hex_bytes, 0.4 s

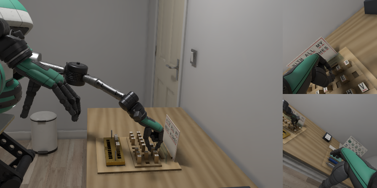R -206 240 682, 0 100 0, 99 0 11, 96, tips 15 -12 123, 21 106 124, 4 106 125, -13 107 122, -28 104 102. L 71 530 1141, 0 100 0, -98 0 -18, 3, tips 15 -33 124, 16 -58 125, 7 -43 73, -10 -40 64, -22 -39 58. Base. Camera 579, 1 26 97, 100 -4 0

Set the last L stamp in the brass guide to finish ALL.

8008008008008008000008008008008008008008008008008008008008008008007EA88B63C800800800FFF8037E77FF7FD80C7FF8017FE7E28018007E08078007E8800800800
